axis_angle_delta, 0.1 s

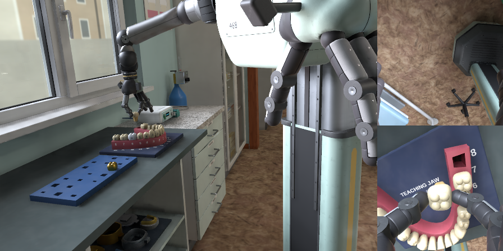R 241 -691 131, -1 0 -100, -92 -40 1, 22, tips 0 -21 145, 23 84 143, 0 19 146, -23 78 145. L 353 432 313, 0 0 -100, 0 -100 0, 126, tips 0 76 145, 23 -74 147, 0 -74 147, -23 -74 147. Base. Camera 613 668 403, -41 -88 -24, -90 43 -7

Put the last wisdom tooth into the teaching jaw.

right position: -1.7 -2.4 -0.1; rotation: -0.03 0.04 1.00 5.2; gripper: 0.8; thumb: 0.0 0.9 -0.3; index: 0.0 0.6 -0.4; middle: 0.0 -1.3 -0.5; ring: 0.0 0.0 0.0
left position: 0.0 0.0 0.0
base: 0.0 0.0 0.0
